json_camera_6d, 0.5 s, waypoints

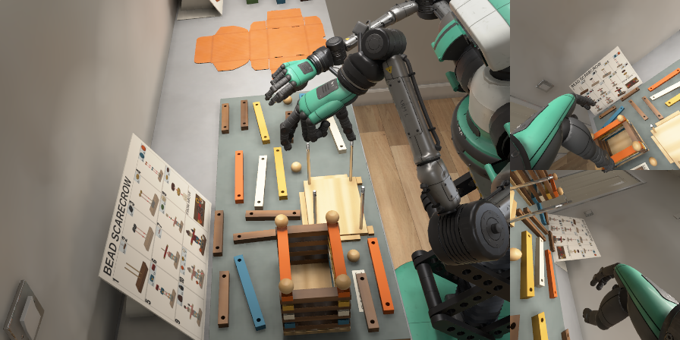R 58 -199 1533, -69 58 43, -45 11 -88, 43, tips 15 18 124, 24 76 125, 6 76 125, -10 40 66, -21 39 59. L 120 -59 1017, 9 73 67, 100 -8 -5, 96, tips 15 12 123, 23 -106 124, 6 -106 125, -10 -40 66, -21 -39 60. Base. Camera 1886, -10 -74 -67
{"right": {"position": [0.058, -0.199, 1.533], "rotation": [0.563, 0.805, -0.186, -0.454, 0.113, -0.884], "gripper": 0.043, "thumb": [0.015, 0.018, 0.124], "index": [0.024, 0.076, 0.125], "middle": [0.006, 0.076, 0.125], "ring": [-0.010, 0.040, 0.066], "little": [-0.021, 0.039, 0.059]}, "left": {"position": [0.120, -0.059, 1.017], "rotation": [-0.024, -0.673, 0.739, 0.995, -0.085, -0.045], "gripper": 0.096, "thumb": [0.015, 0.012, 0.123], "index": [0.023, -0.106, 0.124], "middle": [0.006, -0.106, 0.125], "ring": [-0.010, -0.040, 0.066], "little": [-0.021, -0.039, 0.060]}, "base": [0.000, 0.000, 0.000]}

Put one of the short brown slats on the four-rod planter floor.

{"right": {"position": [0.068, -0.189, 1.563], "rotation": [0.303, 0.756, -0.580, -0.872, -0.026, -0.489], "gripper": 0.043, "thumb": [0.015, 0.017, 0.124], "index": [0.024, 0.076, 0.125], "middle": [0.006, 0.076, 0.125], "ring": [-0.010, 0.039, 0.066], "little": [-0.021, 0.039, 0.060]}, "left": {"position": [0.119, -0.059, 1.017], "rotation": [-0.024, -0.673, 0.739, 0.995, -0.085, -0.045], "gripper": 0.096, "thumb": [0.015, 0.012, 0.123], "index": [0.023, -0.106, 0.124], "middle": [0.006, -0.106, 0.125], "ring": [-0.010, -0.040, 0.066], "little": [-0.021, -0.039, 0.060]}, "base": [0.000, 0.000, 0.000]}
